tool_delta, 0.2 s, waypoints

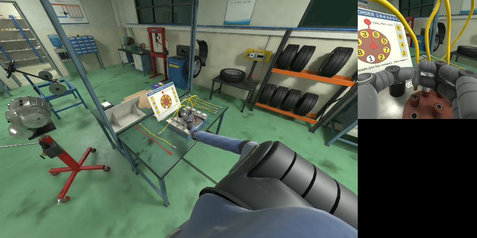R 83 760 1043, -9 5 99, 100 -3 9, 7, tips 0 -17 159, 15 11 161, -15 14 160. Base. Head -40 39. Camera 1734, 0 64 77, 100 0 0

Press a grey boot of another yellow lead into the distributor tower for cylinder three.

R500500500500500500493t500518488i500484490m500484491 E500500
